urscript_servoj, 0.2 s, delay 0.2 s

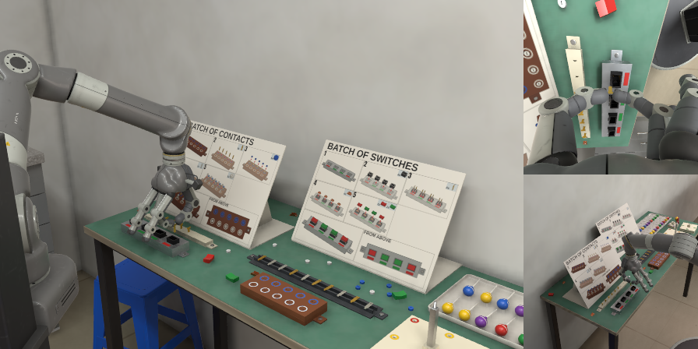R joints -23 51 -70 107 31 79 129, 512 -225 73, -4 4 -100, -78 63 6, 5, tips 0 -16 158, 30 116 164, 0 13 160, -30 117 163. Torso joints 685. Base. Camera -936 -588 760, 93 8 -35, 8 -100 -1
servoj([-0.4059, 0.8965, -1.2194, 1.8708, 0.5373, 1.3814, 2.2480])
rq_move(246)
set_thumb([0.000, -0.016, 0.158])
set_index([0.030, 0.116, 0.164])
set_middle([0.000, 0.013, 0.160])
set_ring([-0.030, 0.117, 0.163])
set_torso([0.685])
set_base([0.000, 0.000, 0.0000])

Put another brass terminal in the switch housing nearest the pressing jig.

servoj([-0.4280, 0.8955, -1.2202, 1.9110, 0.5529, 1.3597, 2.2451])
rq_move(255)
set_thumb([0.000, -0.014, 0.157])
set_middle([0.000, 0.010, 0.159])
set_ring([-0.030, 0.116, 0.165])
